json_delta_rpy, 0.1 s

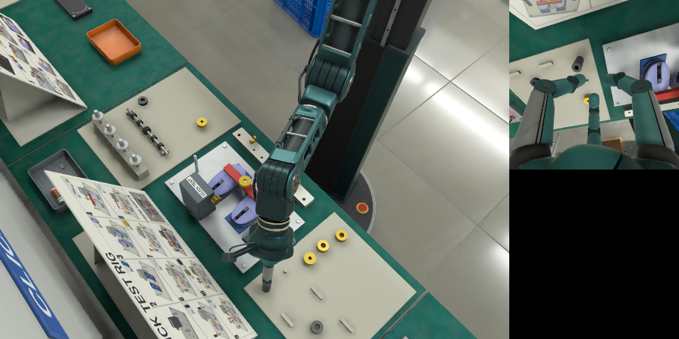R 517 82 101, 0 -1 -100, -88 -48 1, 32, tips 0 -24 153, 21 12 152, -21 12 153. Base. Camera 825 213 1051, -44 -25 -86, -54 84 3

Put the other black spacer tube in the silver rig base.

{"arm": {"position": {"x": 8.4, "y": 7.1, "z": -3.9}, "rotation": {"roll": 0.4, "pitch": -0.1, "yaw": 0.0}}}
